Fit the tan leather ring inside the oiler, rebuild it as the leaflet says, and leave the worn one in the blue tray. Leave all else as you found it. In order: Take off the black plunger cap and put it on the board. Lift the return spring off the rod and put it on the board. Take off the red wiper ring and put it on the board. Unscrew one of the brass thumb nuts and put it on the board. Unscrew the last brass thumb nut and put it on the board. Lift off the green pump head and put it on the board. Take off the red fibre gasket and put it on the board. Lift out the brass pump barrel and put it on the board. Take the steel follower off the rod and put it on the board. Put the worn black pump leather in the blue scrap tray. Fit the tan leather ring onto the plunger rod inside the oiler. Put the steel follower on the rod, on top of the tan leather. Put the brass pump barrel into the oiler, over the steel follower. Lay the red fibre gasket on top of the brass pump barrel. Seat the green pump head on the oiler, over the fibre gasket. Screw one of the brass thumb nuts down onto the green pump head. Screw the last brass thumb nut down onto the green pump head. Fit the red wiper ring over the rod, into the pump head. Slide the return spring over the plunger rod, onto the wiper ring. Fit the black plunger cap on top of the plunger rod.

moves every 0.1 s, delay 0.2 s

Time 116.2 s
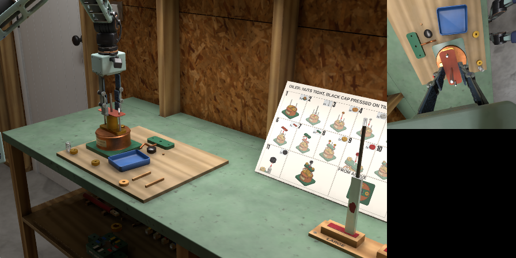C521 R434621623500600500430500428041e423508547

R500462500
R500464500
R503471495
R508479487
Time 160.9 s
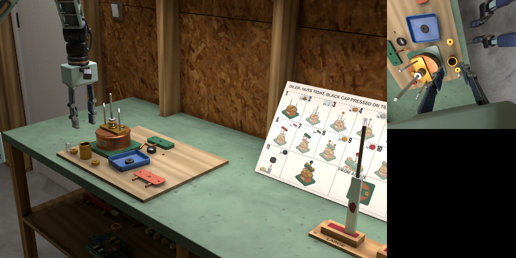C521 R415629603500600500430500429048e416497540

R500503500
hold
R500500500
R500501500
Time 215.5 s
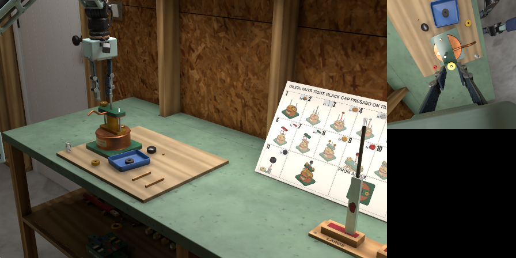C521 R427612630500600500431500428034e418505551

R500500500501444500500
R500500500501443500500
R500500500501443500500
R500501500501442500500e514515495
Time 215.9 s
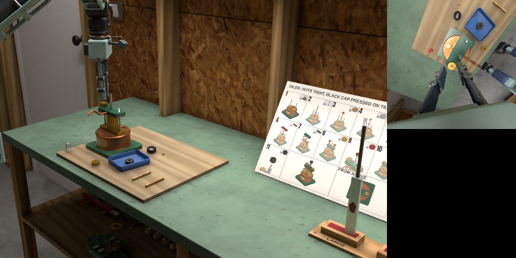C521 R427612630500600500511500401034e425511548

R501506500501443500500
R501511500500445500500
R500515500500456500500
R500515500501470500500e509515500
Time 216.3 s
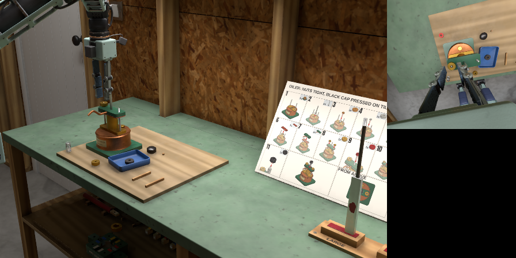C521 R427613630500600500582500443034e430517546

R500509500501485500500e506510499
R500503500500495500500
hold
hold
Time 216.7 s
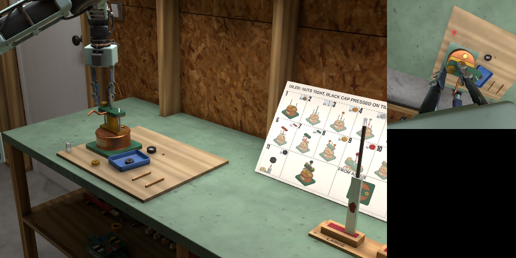C521 R427619630500600500599500488034e434523546

R500500500500500500466
hold
hold
hold
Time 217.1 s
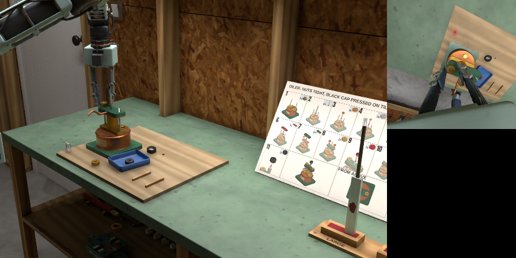C521 R427619630500600500599500489031e434523546

hold
hold
R501500500500504500500
R501500500500523500500
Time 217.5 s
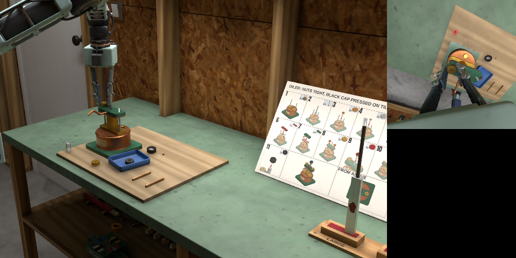C521 R427619630500600500599500489025e434524546

R501500500500542500500
R500500500499552500500e491487504
R500500500499553500500
R500500500499553500500
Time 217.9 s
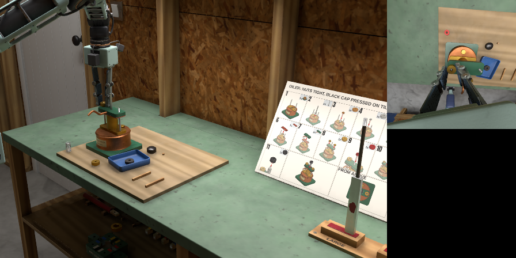C521 R427619630499600500586501449025e432521547

R500500500499553499500e488488506
R500500500499554499500
R499500500499554500500
R499500500499553500500
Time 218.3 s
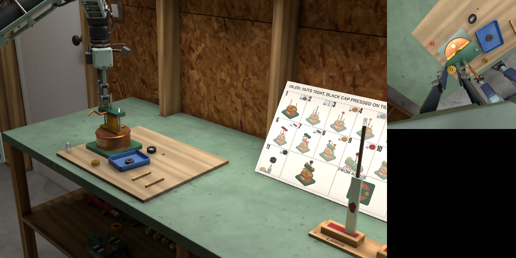C521 R427619630500600500524500403025e428515548

R499500501499552500500
R499501501499552500500e488491507
R499501501499552500500
R499501501499554500500
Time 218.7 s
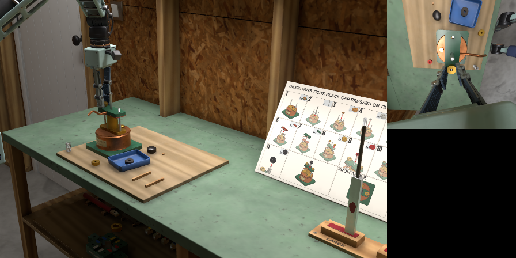C521 R427619630500600501448500415025e422510551

R499501501499554500500
R499501501499552501500
R500501501499553501500e489495507
R500501501499554500500
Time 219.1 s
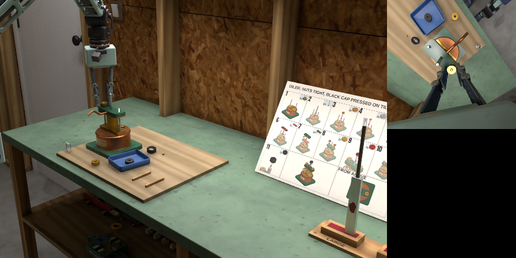C521 R427619630500600500402500478025e416505554

R500501501499553500500
R500501501499554500500
R500501501499552500500
R500501501499552500500
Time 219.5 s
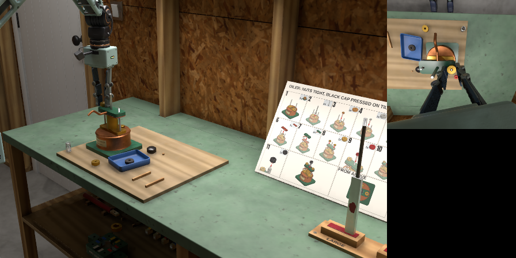C521 R427619630500600500416500555025e410502557

R500501500499553499500e488497507
R500502500499554499500
R500502500499554499500
R500502500499553500500
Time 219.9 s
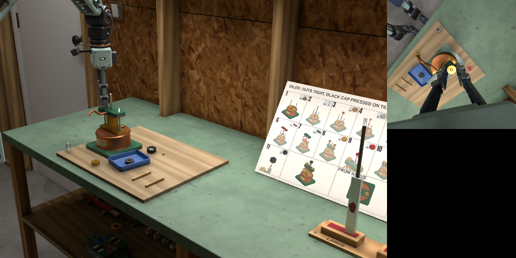C521 R427618630500600500480500598024e404501560

R500502500499553500500
R500502500498553500500
R500502500498552500500
R500502499498553500500
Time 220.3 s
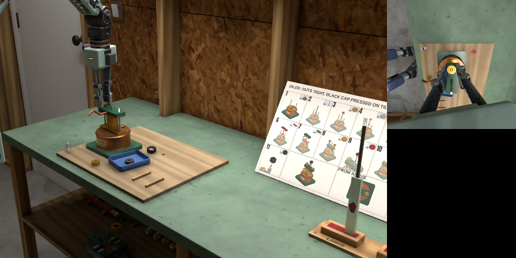C521 R427618630500600501557500583024e397499564

R500502499499553499500e487500508
R500502499498547499500
R500502499499539500500
R500502499499531500500
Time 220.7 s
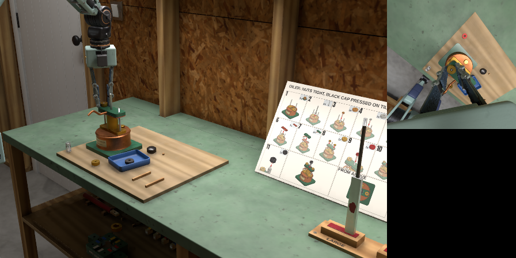C521 R427618630500600501598500519024e391499567

R499502499499524500500
R499502499499519500500
R499502499499514500500
R499502499499507500500
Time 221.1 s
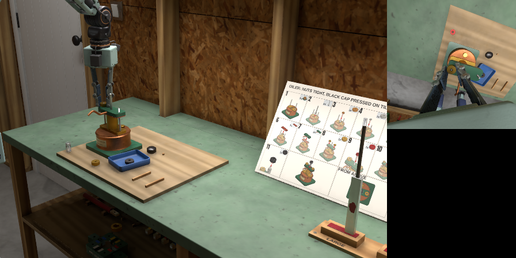C521 R427618630500600501597500476024e388499569

hold
R499502499499500500500
hold
R499502499499500500510
R499502499499499500509
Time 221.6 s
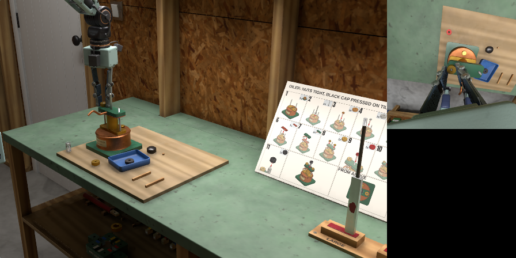C521 R427618630500600501594500466024e386499570

hold
hold
hold
hold
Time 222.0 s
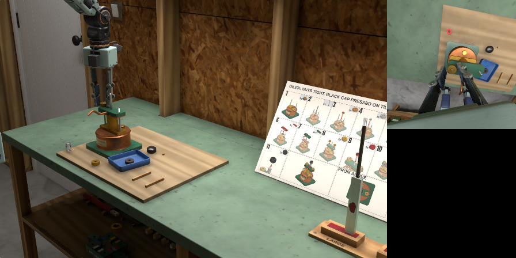C521 R427619630500600500594500467033e386499570

R501490499
R501479500
R500470501
R500470500500499500500
R500477500500494500500
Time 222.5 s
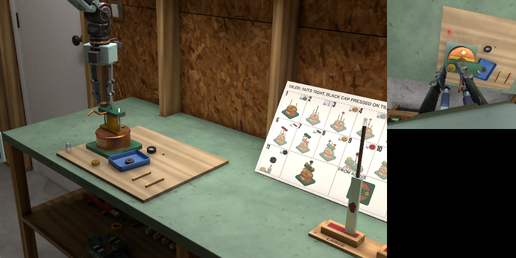C521 R427614630500600500594500467034e385498569

R500485500500487501500
R500490498500473501500
R500491495500459500500
R500493493501452500500
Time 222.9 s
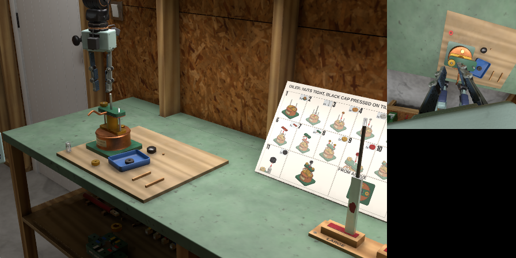C521 R427604630500600500597500476034e384494565

R500494491501449500500
R500496489500448500500
R499498489500448501500
R500498490500449501500
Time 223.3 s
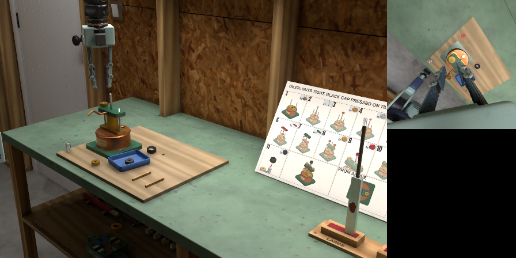C521 R427601627500600500590499543034e387491559

R500499488500447500500
R499500489501448500500
R499500489501449501500
R500501489500448501500
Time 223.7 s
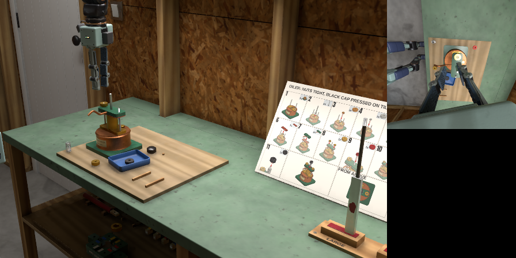C521 R427600622500600500534500594034e391489554

R500502489500448500500
R500502489500448500500
R500502489500448500500
R500502489500448501500e512500486
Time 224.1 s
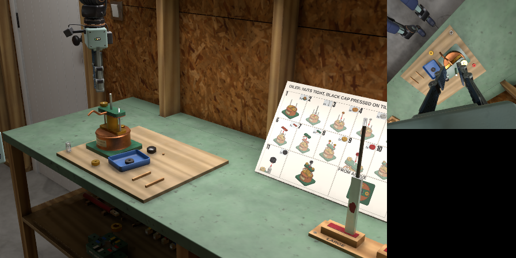C521 R426601618500600500458500591034e394487548

R500503489500448501500e513500486
R500504489501448500500
R499504490501449500500
R499504490500449500500
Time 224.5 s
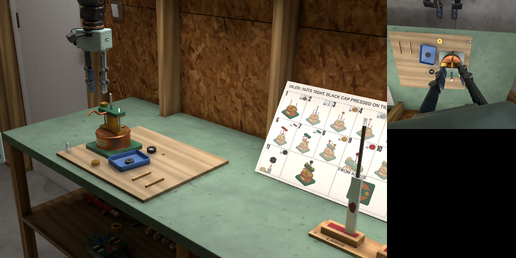C521 R426602613500600500406500535034e398487543

R500505490500450500500
R500505490500455500500
R500505490500463500500
R500508488500476500500
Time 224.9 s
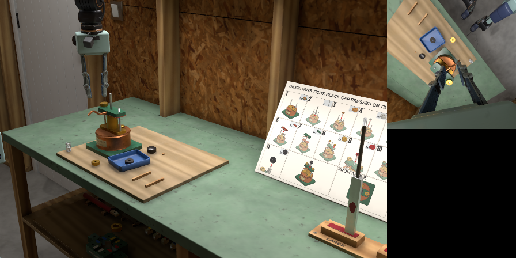C521 R426604608500600500409500459034e402487538

R500512485500491501500
R499522477
R499533471500500500500
R499542472
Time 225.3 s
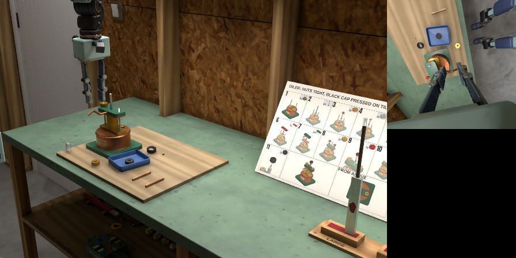C521 R426607603500600500430500429034e405487534

R499549476
R499552484e521520514
R499551489
R500541494
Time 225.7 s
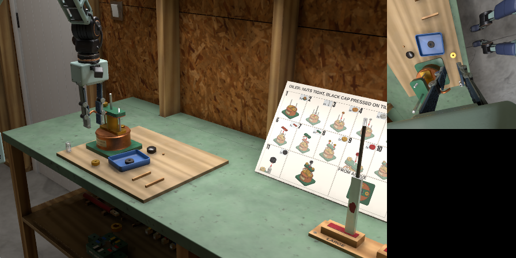C521 R426625591500600500430500428034e409490535

R500529497
R500514500
hold
R500499500
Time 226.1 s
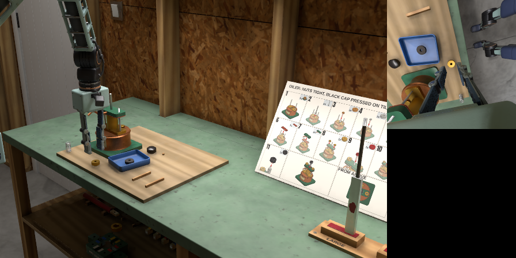C521 R426643588499600500430500428034e416499542

hold
hold
hold
R500507500
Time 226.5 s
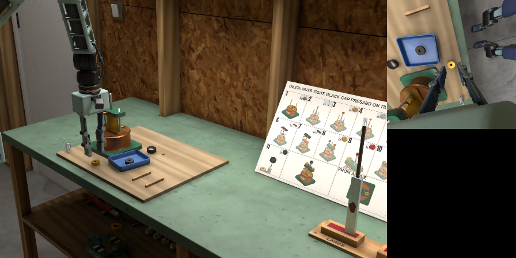C521 R426644588500600500430500428034e416499543

R500514500
R500518500
R500517501
R500514500
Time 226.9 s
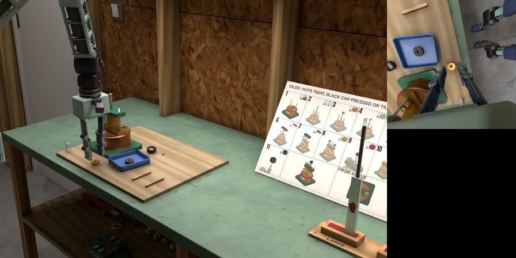C521 R426648588500600500430500428034e417501545

R499510500
R500505500
R500501500
hold
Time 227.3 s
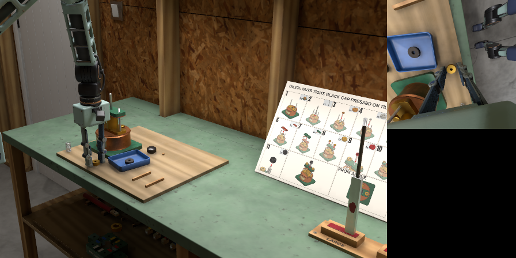C521 R426654588500600500430500428034e419505549

hold
R500500500500500500466
hold
hold
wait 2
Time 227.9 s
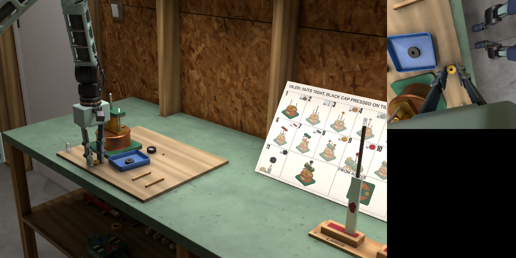C521 R426654588500600500430500428025e419505549

hold
R500493500
R500482500
R501467501
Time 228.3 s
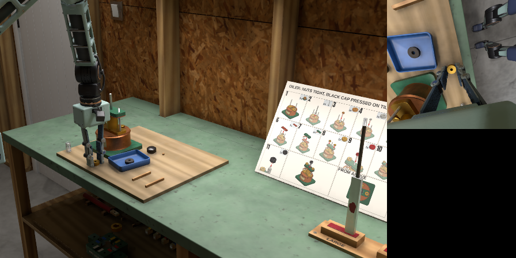C521 R426653588500600500430500428025e419505549

R502455503
R503451505500496500500
R504454507500490500500
R506458509500479501500
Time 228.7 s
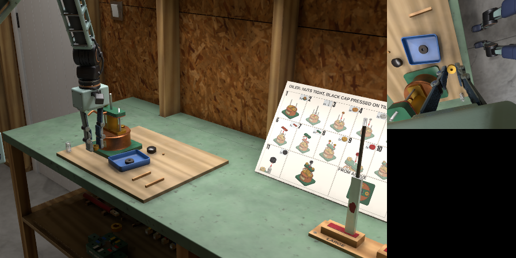C521 R426638589501600500431501428025e415497541

R508462512499463501500
R510463515500452500500
R511464518500447500500
R513467521500446501500
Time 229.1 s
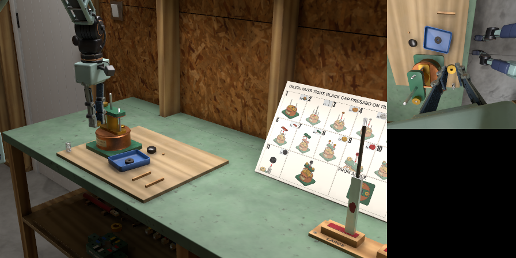C521 R429620593500600500465500406025e412491531

R516472525501445501500
R518476529501445500500
R519481532501446500500e526526507
R518488530501454500500e524527512
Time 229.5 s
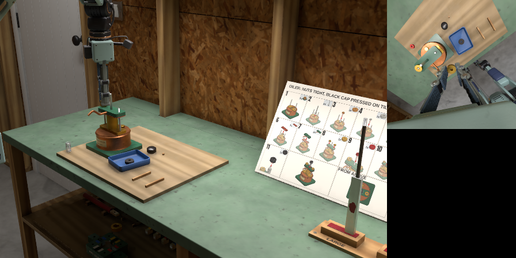C521 R434606603500600500544500410025e418494527

R516496525501468500500e517522513
R510499517501481499500e510515511
R504500507500492499500
hold
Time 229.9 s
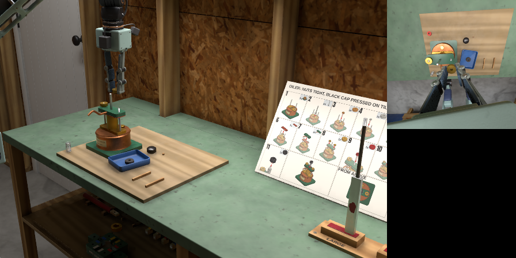C521 R441602615499600500587501450025e427505531

R500500500
hold
R500504500500499500500
R500509501500496500500
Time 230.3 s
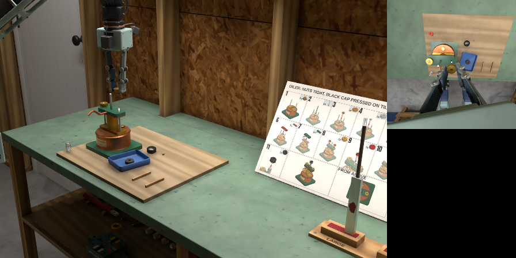C521 R442602616500600500589500454025e428506533

R500514501501493500500
R500516500501490500500
R500516499500490500500
R500516500500493500500
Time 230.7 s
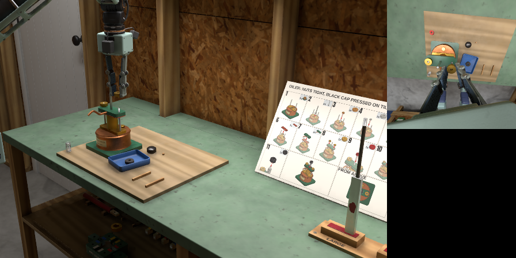C521 R442607616500600500592500461025e429508533

R500517500
R501516500
R500514500
R499512500
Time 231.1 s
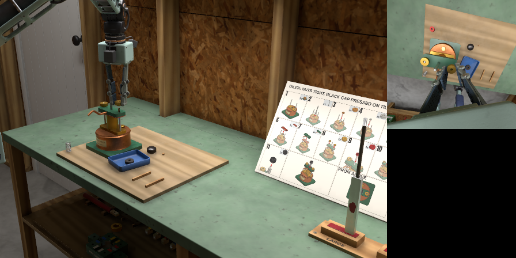C521 R442614616500600500595500469025e432512534

R500509500
hold
R500503501
hold
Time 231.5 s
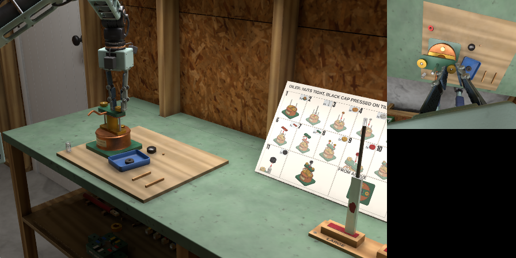C521 R442618615500600500595500469025e433513535

hold
R500503501500522500500
R500503501500544500500
R500503501500553500500
R500503501499554500500e489490508
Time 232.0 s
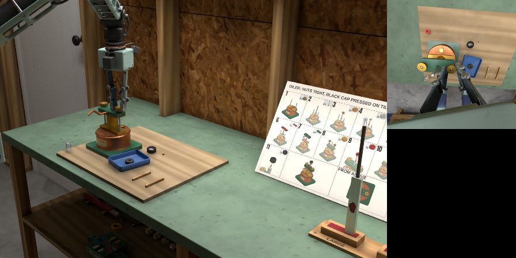C521 R442618615500600500586500449025e432513536

R500503501499554501500
R500503501499555501500
R500503501499554500500
R499503501499554500500
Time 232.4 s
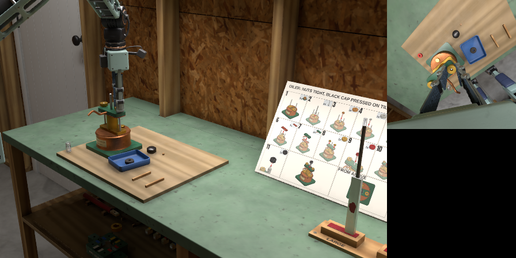C521 R442618615500600500524500403025e427508539

R499504501499554500500
R499504501499554500500
R499504501499554500500
R499504501499553500500e489496511
